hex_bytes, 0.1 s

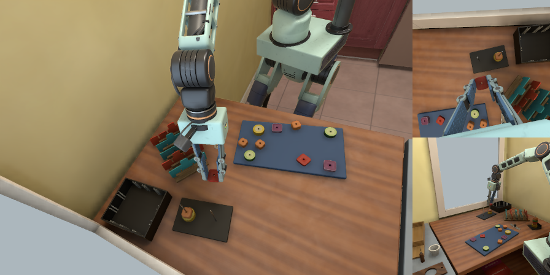R -84 525 272, -4 97 -26, -98 1 19, 30. Base. Camera 689, -15 80 59, 98 19 0

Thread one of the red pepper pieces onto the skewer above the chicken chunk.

8B58D183A7FD7FF810CA0800800800
